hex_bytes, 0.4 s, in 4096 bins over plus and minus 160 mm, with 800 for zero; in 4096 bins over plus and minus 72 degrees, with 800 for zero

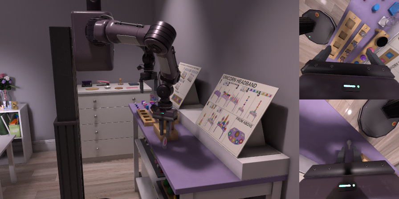R 69 438 1154, 0 100 0, -85 0 53, 22. L -7 331 1674, 0 100 0, 75 0 66, 110. Base. Camera 514, 0 23 97, 100 1 0

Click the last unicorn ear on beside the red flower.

8137FAA1F7FE807819CC8800800800800800800000800800800
